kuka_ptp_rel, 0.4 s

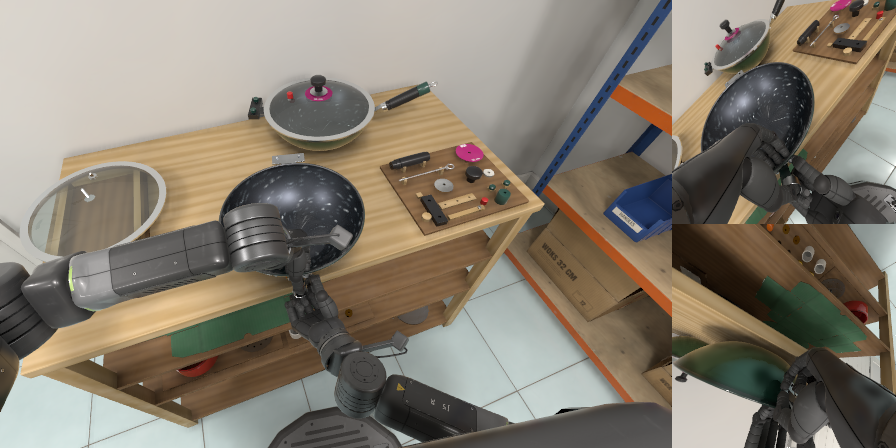R joints -3 20 -55 109 -58 -40 -97, 384 -12 70, 90 21 37, 31 28 -91, 0, tips 18 36 106, 19 54 108, 6 44 76, -10 41 68, -21 40 61. L joints 60 25 -82 115 40 -86 78, 367 -3 91, -23 -6 -97, -96 17 21, 34, tips 14 -21 124, 21 -73 125, 4 -69 125, -12 -68 121, -28 -70 109. Torso joints 387. Base. Head -10 52. Camera 64 -13 632, 60 -11 -79, -17 -98 0

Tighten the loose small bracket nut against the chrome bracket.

R: GRIP(3.5)
R: SET_thumb({thumb_x -0.5, thumb_y -6.1, thumb_z 1.4})
R: SET_index({index_x -1.9, index_y 8.6, index_z 1.3})
L: GRIP(19.2)
